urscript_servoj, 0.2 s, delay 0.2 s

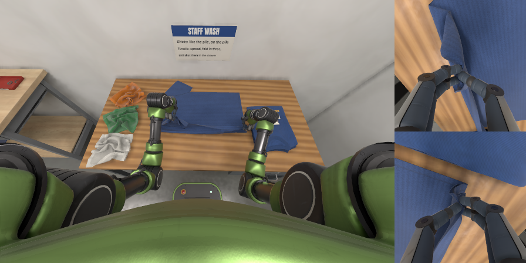R joints 19 3 105 26 -78 139, 523 -319 896, 0 0 -100, -91 -41 0, 0, tips 0 -6 142, 12 7 145, -12 7 144. L joints -6 9 110 13 -82 162, 556 149 966, -1 0 -100, 90 -43 -1, 0, tips 0 4 141, 12 -6 145, -12 -6 144. Torso joints 677. Base. Head 0 63. Camera 97 -1 1663, 45 0 -89, 0 -100 0
servoj([0.3238, 0.0596, 1.8351, 0.4620, -1.3653, 2.4202]) # right
rq_move(255) # right
set_thumb([0.000, -0.006, 0.142]) # right
set_index([0.012, 0.007, 0.145]) # right
set_middle([-0.012, 0.007, 0.144]) # right
servoj([-0.0981, 0.1617, 1.9223, 0.2259, -1.4282, 2.8355]) # left
rq_move(255) # left
set_thumb([0.000, 0.004, 0.141]) # left
set_index([0.012, -0.006, 0.145]) # left
set_middle([-0.012, -0.006, 0.144]) # left
set_torso([0.677])
set_base([0.000, 0.000, 0.0000])
set_head([-0.0016, 1.0994])

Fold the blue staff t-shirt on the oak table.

servoj([0.3143, 0.1009, 1.7559, 0.4614, -1.3265, 2.4103]) # right
set_thumb([0.000, 0.009, 0.133]) # right
set_index([0.012, -0.006, 0.138]) # right
set_middle([-0.012, -0.008, 0.137]) # right
servoj([-0.0878, 0.2711, 1.6733, 0.2392, -1.2896, 2.7918]) # left
set_thumb([0.000, -0.010, 0.133]) # left
set_index([0.012, 0.008, 0.138]) # left
set_middle([-0.012, 0.007, 0.138]) # left
set_base([0.000, 0.000, 0.0001])
